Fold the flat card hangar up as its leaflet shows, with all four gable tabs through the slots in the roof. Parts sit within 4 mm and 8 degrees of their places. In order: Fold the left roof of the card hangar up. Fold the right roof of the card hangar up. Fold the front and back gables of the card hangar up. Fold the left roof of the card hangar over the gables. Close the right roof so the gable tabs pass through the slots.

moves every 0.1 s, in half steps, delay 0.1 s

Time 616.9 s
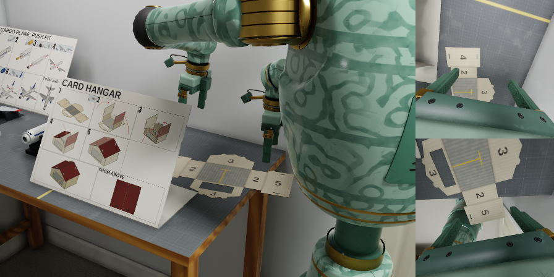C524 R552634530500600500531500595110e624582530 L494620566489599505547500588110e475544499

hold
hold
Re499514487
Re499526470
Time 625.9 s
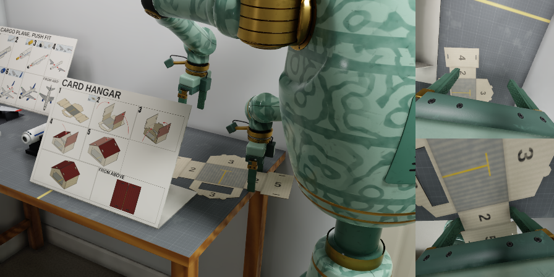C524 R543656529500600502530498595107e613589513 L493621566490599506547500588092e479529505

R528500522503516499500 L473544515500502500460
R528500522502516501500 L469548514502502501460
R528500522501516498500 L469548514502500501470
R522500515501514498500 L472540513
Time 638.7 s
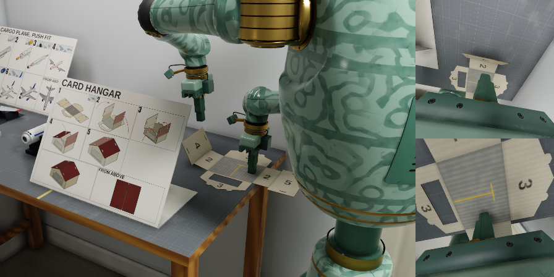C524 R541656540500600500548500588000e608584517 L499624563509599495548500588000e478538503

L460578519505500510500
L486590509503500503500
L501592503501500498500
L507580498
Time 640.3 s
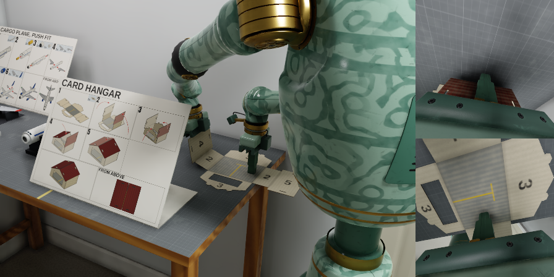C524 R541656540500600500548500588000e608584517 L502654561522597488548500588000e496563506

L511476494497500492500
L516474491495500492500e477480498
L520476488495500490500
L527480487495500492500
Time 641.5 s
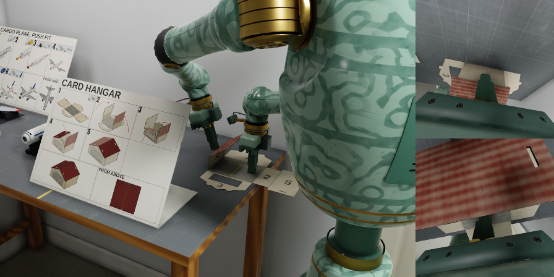C524 R541656540500600500548500588000e608584517 L513643555531594483548500588000e485555503

L508422495503500508500e464436493
L514414492505500510500
L516418491506500513500
L511448494505500510500
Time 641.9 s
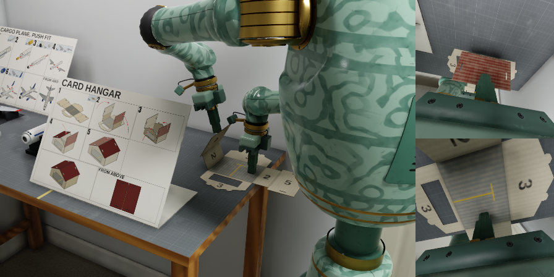C524 R541656540500600500548500588000e608584517 L515627554525596487548500588000e478543501

L505480498
hold
hold
hold
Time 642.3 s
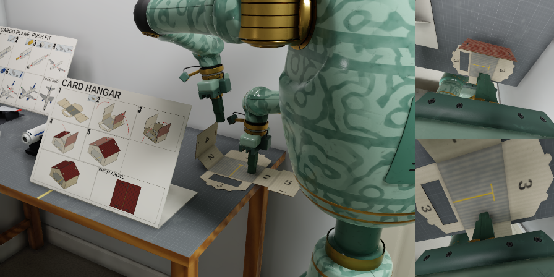C524 R541656540500600500548500588000e608584517 L516621553521597489547500588000e475538501

hold
L502498501
hold
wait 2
R503484499 L503510497501500503500
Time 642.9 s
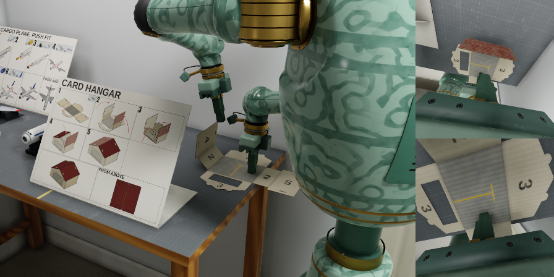C524 R541656540500600500548500588000e608584517 L516620553521597489548500588000e476538501

R508460497 L508518497503500508500
R527446487501500503500 L513528494508502514500
R556454472501500503500 L516532491509502516500
R577470461501500503500 L515540489509500516500
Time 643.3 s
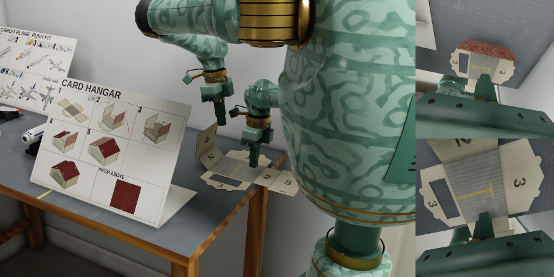C524 R543649539499600501548500588000e612587517 L518624553516598491548500588000e477538502

R583488457501500503500e595544483 L514544492509498516500
R586500454503500503500 L511550494506500511500e521516517
R586506454503500503500 L506552496505500508500e519522512
R589510453501500503500 L503554497
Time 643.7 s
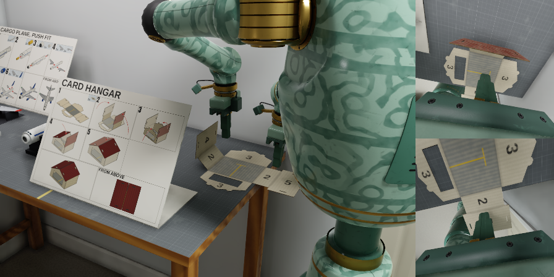C524 R559645530496600503548500588000e632596513 L521633551506600497548500588000e480541504

R586518454500500504500 L503554497501500503500
R570538463502500505500 L503552499
R551556475503500508500 L501552498
R522562487503500508500 L500546500502500501500
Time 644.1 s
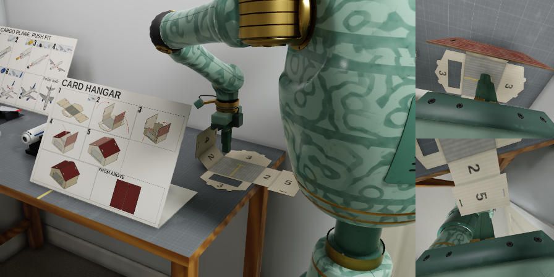C524 R576649521492600505548500588000e651600507 L521645551503600498548501588000e484548505

R500558500504500506500 L498536499
R490552505 L500526500
R487546506 L500520500
R492536505 L500514500
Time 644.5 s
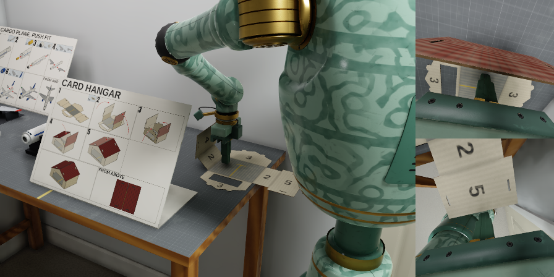C524 R578662520488599507548500588000e655600505 L521653551503600498548500588000e487554505

R495526502 L500510500
R497512501 L500506500
hold
R499500502
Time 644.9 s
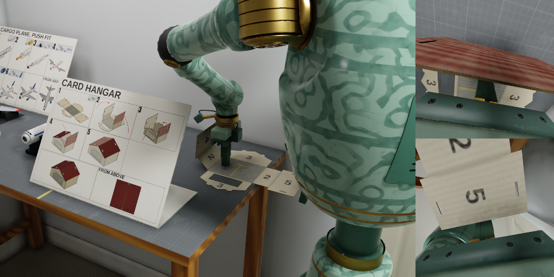C524 R577668521488599507548500588000e653600505 L521655551503600498548500588000e488556505

hold
R497498501
R490492505
R484484509 L500508500
R486478509499500502500
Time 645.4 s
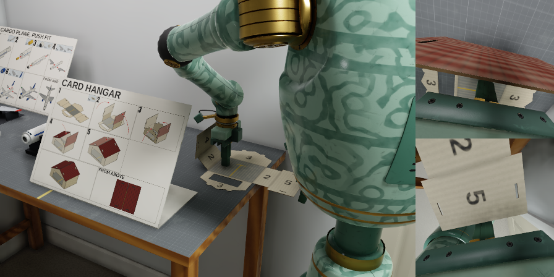C524 R576667521488599507548500588000e652600505 L521655551503600498548500588000e488556505

R486472508500500504500
R486466509502500505500
R484462509503500508500
R486474508
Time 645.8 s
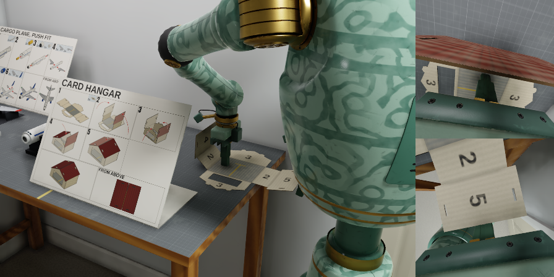C524 R574662523485599508548500588000e652600506 L521655551502600499548500588000e488556505

hold
hold
hold
R484486509504500506500
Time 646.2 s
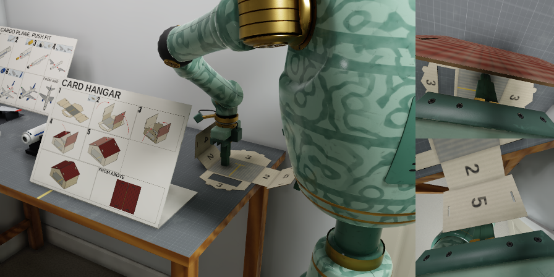C524 R572658524483598509548500588000e652600506 L521655551502600499548500588000e488556505

R467478519508500514500
R454490525510500519500e490494515
R451512526510500519500
R451516526508500518500
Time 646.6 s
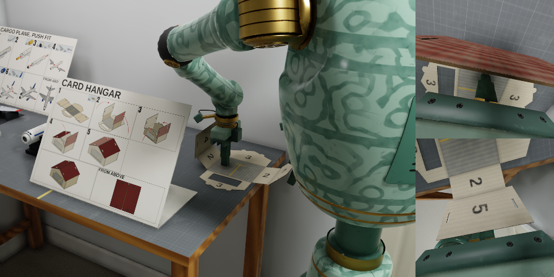C524 R566656527475596513548500588000e651600508 L521655551502600499548500588000e488556505

R457510522507500516500
R473500515
R486492508
R492480505
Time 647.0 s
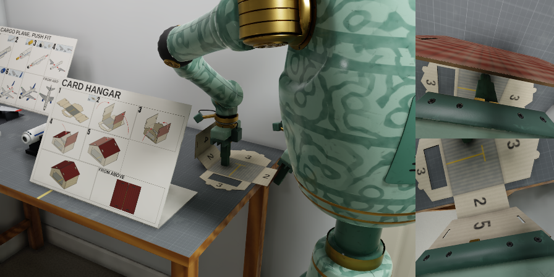C524 R559658531466592518548500588000e648599509 L521655551502600499548500588000e488555505

R489474506
R486472508
R484470509498502499500
R480472512497502497500
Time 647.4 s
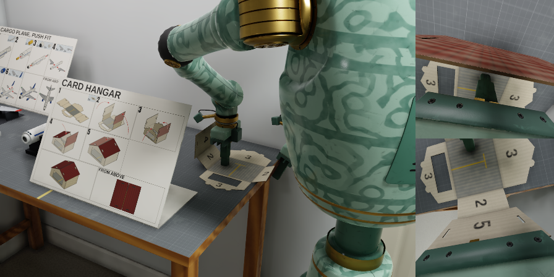C524 R557653532466592519547500588000e647599510 L521655551502600499548500588000e488555505

R476472512497500497500
R471476514
R468482517
R468488517
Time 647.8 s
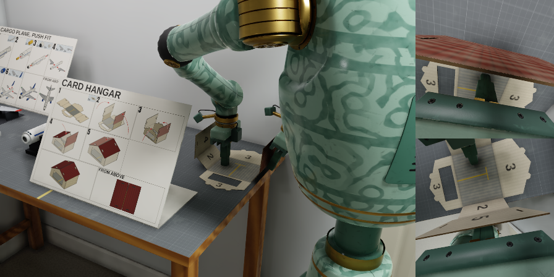C524 R553648534468593517548500588000e641598512 L521655551502600499548500588000e488555505

R470494516
R481494510
R497490501
R516472493497500497500
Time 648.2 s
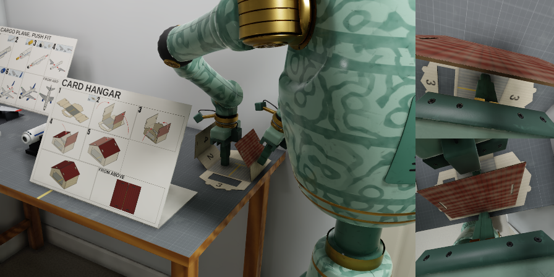C524 R547646538468593517548500588000e635596514 L521655551502600499548500588000e488555505

R525450486497500492500
R519430490495500490500
R505420498494500487500
R484418509491500484500
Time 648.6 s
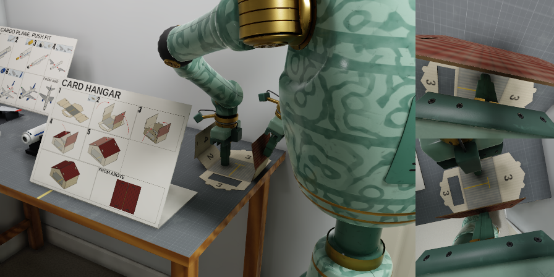C524 R550637536472595515548500588000e635596514 L521655551502600499548500588000e488555505

R469430514491500484500e426468525
R474456511494500489500e448474518
hold
hold
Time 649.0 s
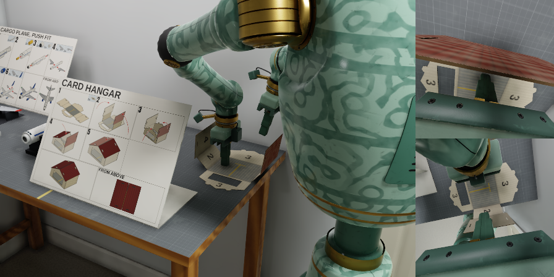C524 R546623538481598510548500588000e623591518 L521655551502600499548500588000e488555505

hold
hold
hold
R499500502
hold
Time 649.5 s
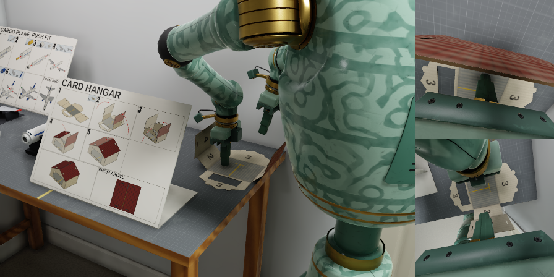C524 R546623538482598510548500588000e623591518 L521655551502600499548500588000e488555505

R499500502
hold
hold
R500508517497500497540 L502484494
R502518535495500492540 L501462492498500499500
